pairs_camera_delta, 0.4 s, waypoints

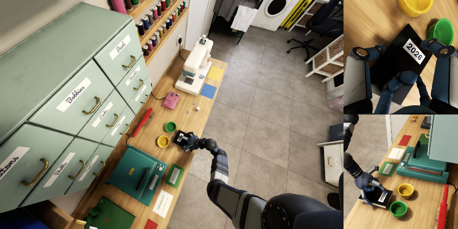R 106 207 881, -47 13 87, 44 -83 36, 105, tips 0 -53 148, 66 0 146, -1 67 147, 21 0 94. Base. Camera 929, 0 -40 -92

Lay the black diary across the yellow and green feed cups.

position x=-14 y=-24 z=-41 rotation rx=-0.1 ry=+4.7 rz=+11.5 grip=-15 thumb thumb_x=+0 thumb_y=+11 thumb_z=-1 index index_x=+0 index_y=+0 index_z=+0 middle middle_x=+0 middle_y=-16 middle_z=+1 ring ring_x=+0 ring_y=+0 ring_z=+0 | base forward=+0 left=+0 turn_left=+0.0
